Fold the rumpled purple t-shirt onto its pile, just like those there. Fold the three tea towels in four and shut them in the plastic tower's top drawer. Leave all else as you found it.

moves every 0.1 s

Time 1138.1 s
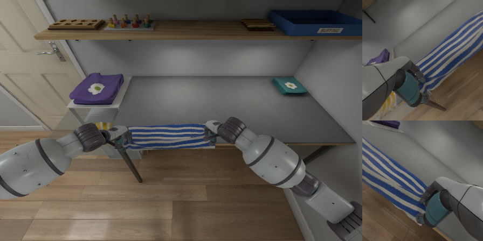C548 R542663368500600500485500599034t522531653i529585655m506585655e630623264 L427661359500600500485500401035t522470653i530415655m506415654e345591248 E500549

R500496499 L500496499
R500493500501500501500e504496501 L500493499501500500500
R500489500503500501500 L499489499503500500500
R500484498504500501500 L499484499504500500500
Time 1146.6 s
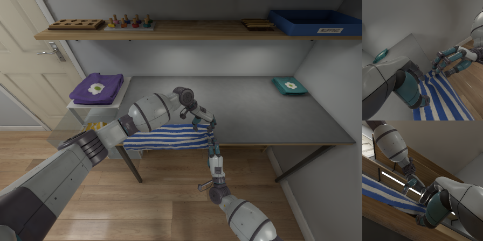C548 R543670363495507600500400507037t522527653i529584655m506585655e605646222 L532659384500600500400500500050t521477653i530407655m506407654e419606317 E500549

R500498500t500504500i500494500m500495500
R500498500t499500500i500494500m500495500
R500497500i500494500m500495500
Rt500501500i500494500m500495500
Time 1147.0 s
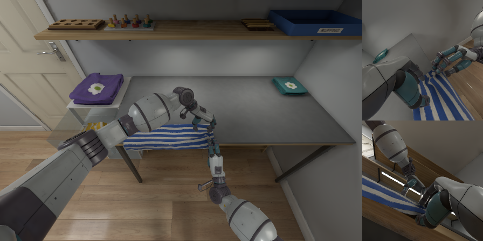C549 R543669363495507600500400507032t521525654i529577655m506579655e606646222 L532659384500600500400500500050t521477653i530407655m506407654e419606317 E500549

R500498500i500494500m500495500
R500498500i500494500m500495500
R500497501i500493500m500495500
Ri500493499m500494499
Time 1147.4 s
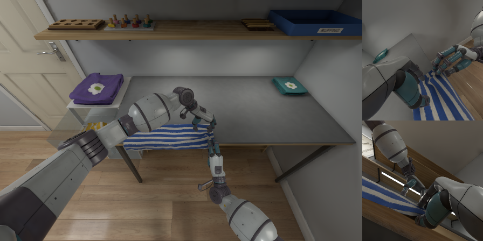C549 R543669363495507600500400507027t521523654i529569655m506572655e606646221 L532659384500600500400500500050t521477653i530407655m506407654e419606317 E500549

R500497500t500504499i500493499m500494499
R500497500i501494499m500495500
Rm500496500
Ri500497500m500496500
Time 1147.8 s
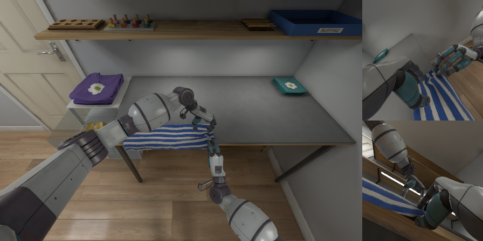C549 R543668363495507600500400507022t521521654i530562654m506566654e606646221 L532659384500600500400500500050t521477653i530407655m506407654e419606317 E500549

Rm500495500
Rm500496500
Rt500516498i500495498m500499499
Rt502531494i499486494m500495497
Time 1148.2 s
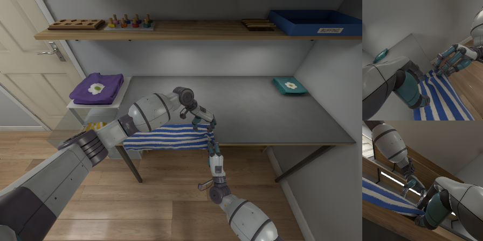C549 R543668363495507600500400507019t521522654i530559654m506562654e606646221 L532659384500600500400500500050t521477653i530407655m506407654e419606317 E500549

Rt504545487i498479489m501491494
Rt504549484i498476488m501489494
Rt504549484i498477488
Rt504550484m500489495
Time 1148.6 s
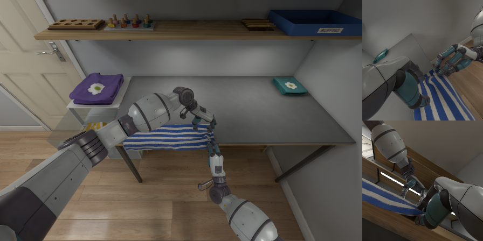C549 R543668363494507600500400507015t521522654i530556653m506559652e606646221 L532659384500600500400500500050t521477653i530407655m506407654e419606317 E500549

Rt504552483m501489495
Rt505553483
hold
hold
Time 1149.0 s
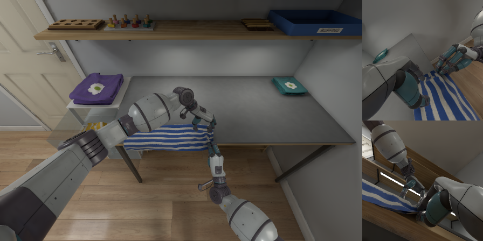C548 R543668362494507600500400507000t520534653i529551651m509554651e606646222 L532659384500600500400500500050t521477653i530407655m506407654e419607318 E500549

R499500500i499487493
R500501499i499484491m498494497
R500501498
R500501497
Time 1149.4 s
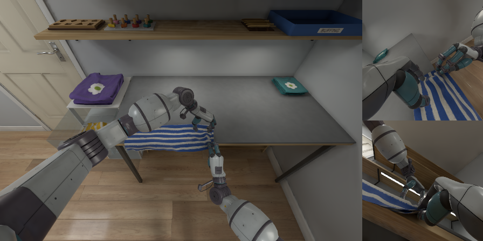C549 R543668361495507600500400507000t519537653i529553652m506554651e606646221 L532659384500600500400500500050t521477653i530407655m506407654e419606317 E500549

Rt506539485
hold
hold
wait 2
R501497500 L501503502
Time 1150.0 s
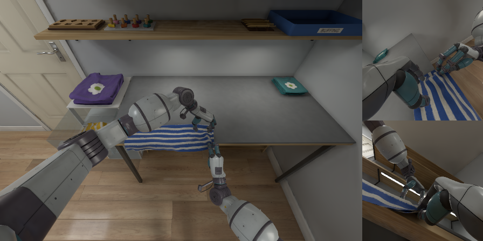C548 R543668361495507600500400507000t519538653i529554652m506555651e607646220 L532659384500600500400500500050t521477653i530407655m506407654e419607317 E500549

R500495500 L501507504
R500495500 L501508505
R500495500 L501508505
L501506503
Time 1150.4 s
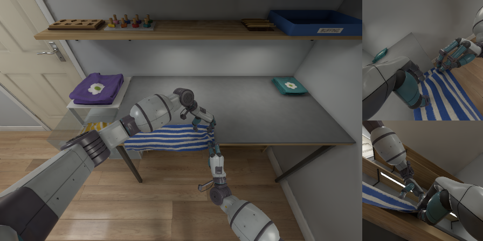C548 R543666361495507600500400507000t519538653i529554652m506555651e607645220 L533662386500600500400500500050t521477653i530407655m506407654e421607318 E500549

L501504501
L500502500
L499502500
L499502503
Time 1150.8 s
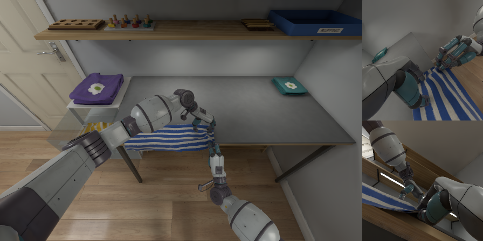C548 R543666361495507600500400507000t519538653i529554652m506555651e607645220 L533663386500600500400500500050t521477653i530407655m506407654e422608317 E500549

L500501505
L501500506
L501500507
L501500507
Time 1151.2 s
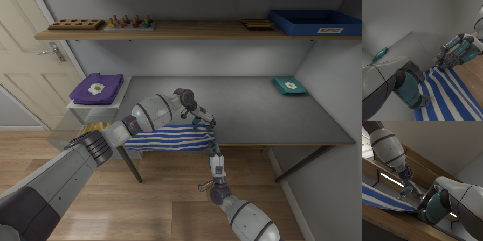C548 R543666361495507600500400507000t519538653i529554652m506555651e607645220 L533664388500600500400500500050t521477653i530407655m506407654e423607318 E500549

L501500507
L501500506
L500500506
L500500506
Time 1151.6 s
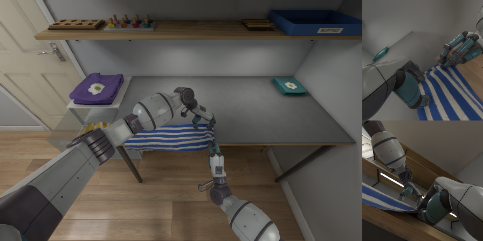C548 R543666361495507600500400507000t519538653i529554652m506555651e607645220 L533664391500600500400500500050t522477653i530407655m506407654e425607319 E500549

L500500507
L501500507
L501500506
L500500504
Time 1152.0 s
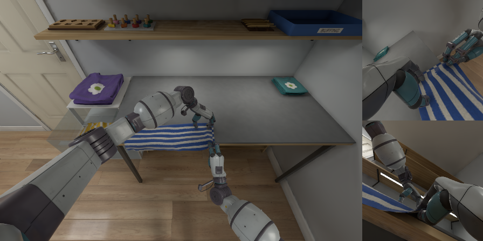C548 R543666361495507600500400507000t519538653i529554652m506555651e607645220 L533664394500600500400500500050t522477653i530407655m506407654e427606320 E500549

hold
hold
hold
L501497500
L502494501
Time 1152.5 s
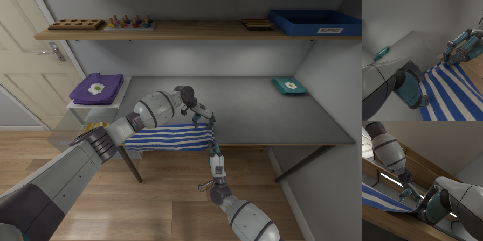C548 R543666361495507600500400507000t519538653i529554652m506555651e607645220 L533663394500600500400500500050t522477653i530407655m506407654e427606320 E500549

L503492501e500493505
L505493501500500501500e502493505
L513496501500500502500
L523500501500501502500
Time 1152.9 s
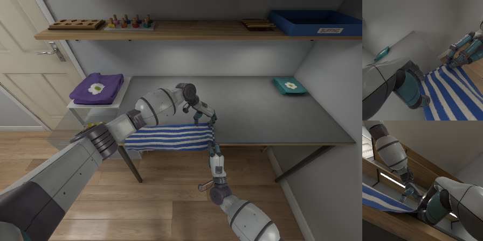C548 R543666361495507600500400507000t519538653i529554652m506555651e608645220 L536661395499600500400499500050t522477653i530407655m506407654e429603322 E500549

L528500503500501502500
L527499503500500502500
L516502501
L505505500
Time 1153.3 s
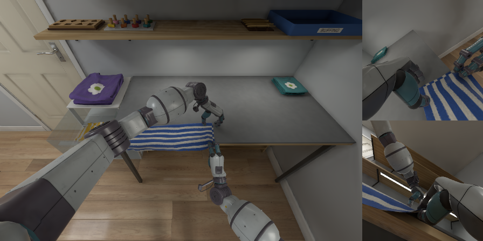C549 R543666361495507600500400507000t519538653i529554652m506555651e607645220 L546661396496600499400496501050t522477653i530407655m506407654e439602325 E500549

L499506500
L499505500
L500506500
L501506500
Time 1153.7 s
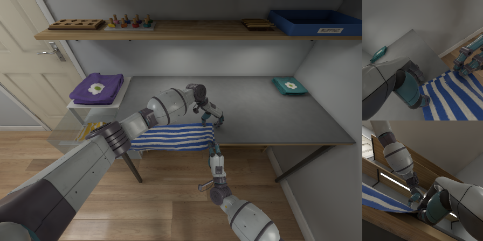C548 R543666361495507600500400507000t519538653i529554652m506555651e608645220 L546663396496600500400496501050t522477653i530407655m506407654e440603324 E500549

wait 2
R500500500
hold
Lt500497500i500501500m500501500
L498502501t500493500i500505500m500505500
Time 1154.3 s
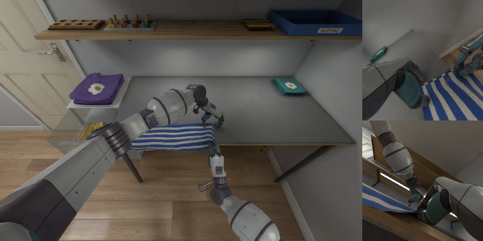C548 R543666361495507600500400507000t519538653i529554652m506555651e608645220 L546664396497600500400497501049t522476653i530408654m506407654e440603324 E500549

R500500500 L496502501
L495502501500500500500t500495500i500505500m500505500
L495502500500500499500t500496500i500505500m500505500
L495502500t500496500i500505500m500505500
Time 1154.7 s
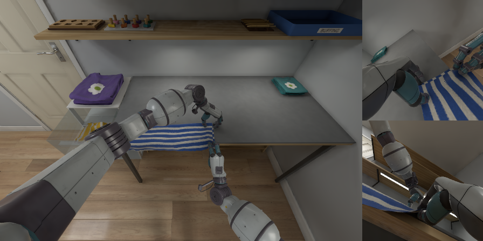C548 R543666361495507600500400507000t519538653i529554652m506555651e607645220 L545664396498600499400498501036t522469653i530412655m506414654e439604324 E500549

L496502500t500496500i500505500m500505500
L496502500t500496500i500505500m500505500
L496502500t499496500i500506500m500505500
L496502500t499496500i500506500m500505500
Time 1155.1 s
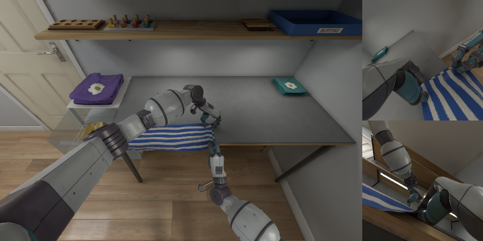C548 R543666361495507600500400507000t519538653i529554652m506555651e607645220 L544664396498600500400498501026t522464653i530417655m506420654e437604324 E500549

L496502500t500496500i500506500m500505500
L495502501t500495500i500507500m500505500
L495502501t500495500i500507500m500505500
L495502500t500495500i500507499m500505500
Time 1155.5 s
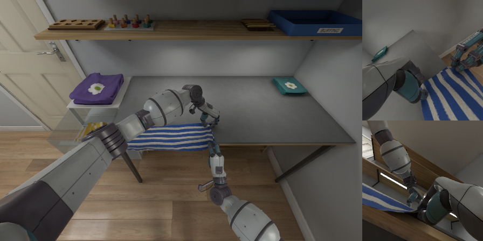C548 R543666361495507600500400507000t519538653i529554652m506555651e608645220 L542664396498600500400498501014t521459654i530424655m506426655e436604323 E500549

L496502500t500495500i500508499m500505500
L496502500t500495500i500507500m500505500
L496502500t500495500i500506500m500505500
L496502500500500500500t500494500i500507500m500506500
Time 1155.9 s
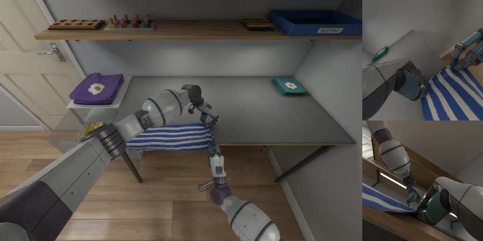C548 R543666361495507600500400507000t519538653i529554652m506555651e607645220 L541664396498600500400498501003t522454654i530430656m506432655e435604323 E500549

L496503500t500493500i500509499m500506500
L496503500t500496499i500504498m500507499
Lt501481494i499516495m501508497
Lt502466486i498524490m501512493
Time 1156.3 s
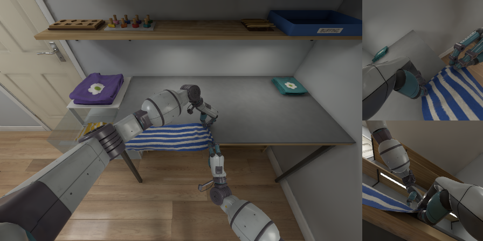C548 R543666361495507600500400507000t519539653i529554652m506555651e607645220 L540664396499600500400499501000t522454655i531434656m506436656e434604323 E500549

Lt504454479i497531486m501515491
hold
hold
Lm503510495
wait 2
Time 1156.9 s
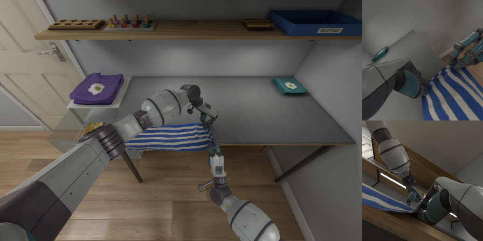C548 R543666361494507600500400507000t519539653i529554652m506555651e607645220 L540664396498600500400498501000t523453655i531434656m504441653e434604323 E500549

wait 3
R500497500500500498500 L499501501
R500495500500500496500 L499499501
R500493500500500496500 L498497500
R500494500500500496500 L499495500
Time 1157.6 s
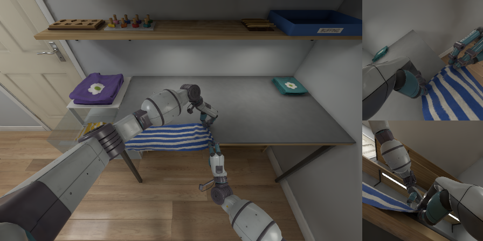C549 R543664361495507600495400507000t519539653i529554652m506555651e609644220 L540663396498600500400498501000t523453655i531434656m504441653e434604323 E500549

R500493500500500495500 L499494500
R500493499500500495500e504498496 L499494500e496495503
R499490500500500493500e505497495 L498492500
R498487500500500490500 L498488501
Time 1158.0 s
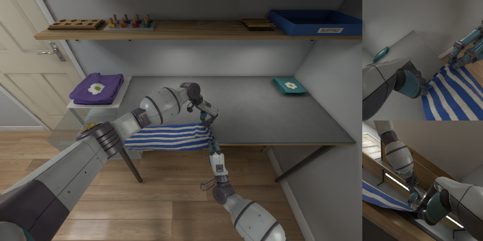C549 R543660361496508600487401507000t519539653i529554652m506555651e611643218 L539660395498600500400498501000t523453655i531434656m504441653e432602324 E500549

R498486500500500489500 L497486501
R497487500500500489500 L497488499500500500500
R497486500500500489500 L497489499
R497486500500500489500 L498488500
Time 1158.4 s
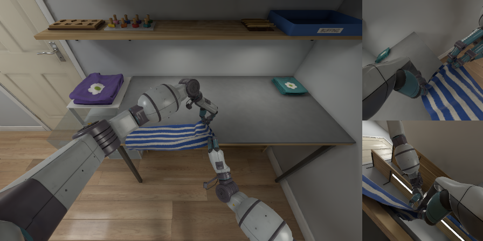C548 R542654362497508600471405507000t519539653i529554652m506555651e615641218 L538654396498600500400498500000t523453655i531434656m504441653e430601324 E500549

R498491500 L499492500
R500497500500499498500
hold
hold
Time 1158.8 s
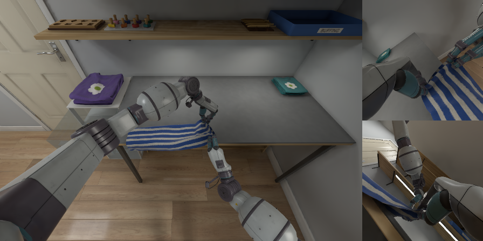C548 R541652362497508600465406507000t519539653i529554652m506555652e618640217 L538652395498600500400498501000t523453655i531434656m504441653e430600325 E500549

hold
hold
hold
hold
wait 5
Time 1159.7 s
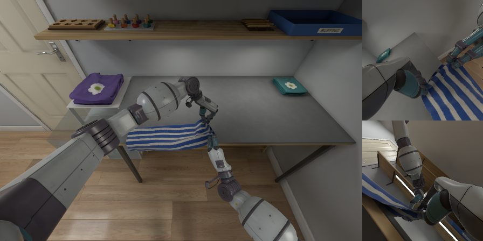C548 R541652362497508600466406507000t519539653i529554652m506555652e618640218 L538652396498600500400498501000t523453655i531434656m504441653e430600325 E500549

Re510494509
Re519489518
Re522487522
Re520487522
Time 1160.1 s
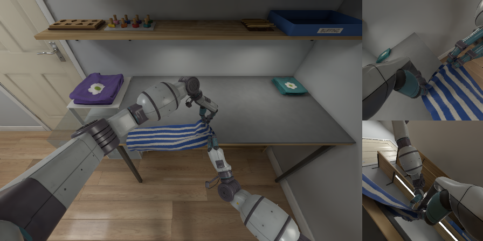C548 R541652362497508600466406507000t519539653i529554652m506555652e624636224 L538652395498600500400498501000t523453655i531434656m504441653e430600325 E500549

Re519486522
Re517486523
R497497499500500497500e516487520 L497497500
R491487499500500491500e513489511 L491487500
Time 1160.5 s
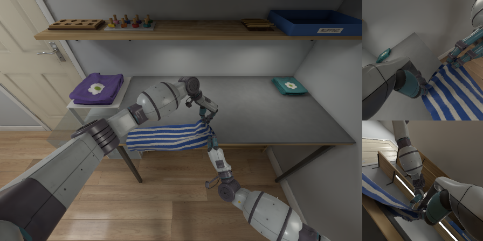C548 R541651362497508600464407507000t519539653i529554652m506555652e631630233 L538652395498600500400498501000t523453655i531434656m504441653e429600325 E500549

R485477499499500487500 L485476500500500499500
R481472499499499485500 L482471499
R481473498500499484500 L482474498500500499500
R482474499500499484500 L482476499500500499500
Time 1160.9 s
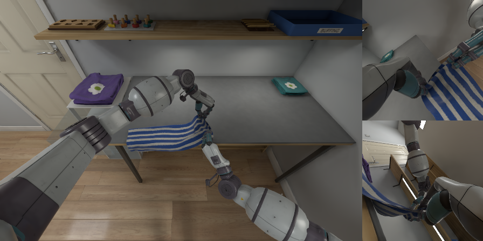C548 R534641362499509600446416507000t519539653i529554652m506555652e634627234 L531641395499600501400499500000t523453655i531434656m504441653e422597325 E500549

R482477499499499485500 L483478500
R480479499500499486500 L482479500499500499500
R479479499500500487500 L481481500499499499500
R479481499500500488500 L480483500500499499500e481492498
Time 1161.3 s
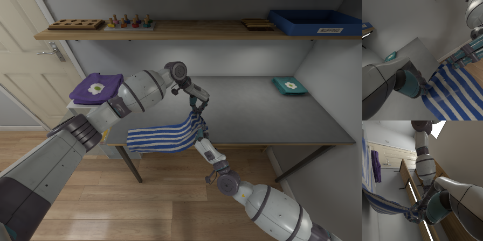C549 R526632361501509600429430507000t518539653i529554652m506555652e632629232 L523632395501600500400501500000t523453655i531434656m504441653e414594324 E500549

R478482499500499488500 L480484500500499498500
R479483499500499488500 L480484500
R479482499500500488500 L480485499499500499500
R479481499500500488500 L480485499499500499500
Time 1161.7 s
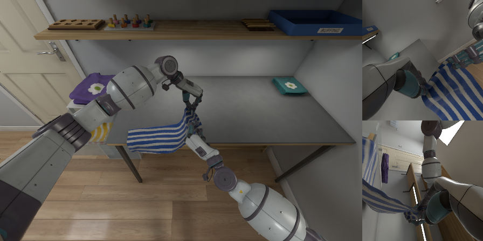C548 R517625361503509600418443507000t518540653i529554652m506556652e624635230 L515625394503600500400503499000t523452655i531434656m504442653e407592322 E500549

R478482498500499488500 L480485500500499499500
R478484499500499488500 L479486500500499499500
R478487500500500488500 L479488500500499498500
R476490499500500488500 L477491500499499497500
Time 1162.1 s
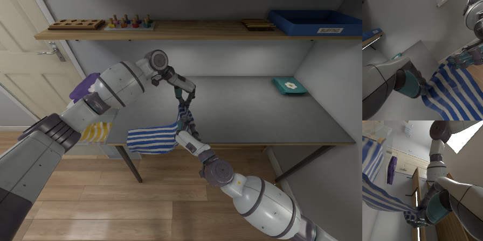C548 R507617361504508600409458507000t518540653i529554652m506556652e625634242 L506619394505600501400505498000t523452655i531434656m504442653e400590320 E500549

R474492498499499488500 L475492499500498496500
R473494499499500487500 L473493499500498496500
R473494499500500488500 L473495499500498496500e478499487
R473495499499500488500 L474496499500499495500
